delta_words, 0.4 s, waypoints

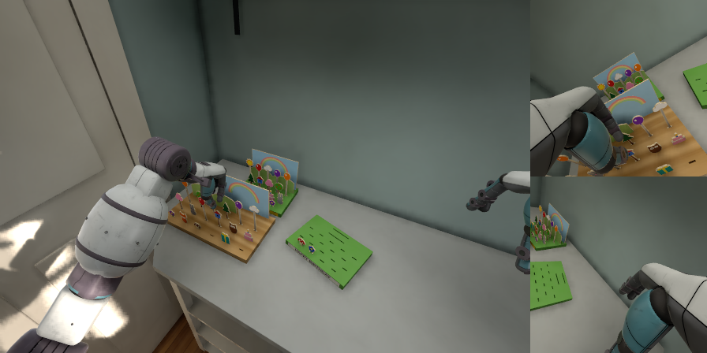R 444 361 305, 0 100 0, 13 0 99, 119, tips 21 -14 152, 30 130 154, 6 130 155. L -152 513 552, 1 100 2, -39 2 -92, 2, tips 21 -42 153, 24 -74 155, 9 -55 92. Base. Head 7 37. Camera 684, 0 61 79, 100 0 0

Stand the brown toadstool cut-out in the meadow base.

R right 0 tipaway 0 L left 81 down 43 away 14 tipaway 8 ccw 4 tipright 3 open 1t500500500i499501500m500500500
